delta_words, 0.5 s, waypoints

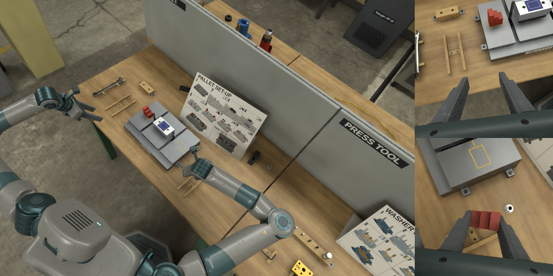R 48 1141 487, -10 92 39, 97 1 23, 48. L -427 1057 713, 40 85 34, 65 0 -76, 60. Base. Camera 1239, 9 86 50, 99 -10 0

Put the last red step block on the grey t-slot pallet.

R left 53 up 4 away 118 cw 39 tipright 1 close 10 L left 1 tipaway 0 B500500500
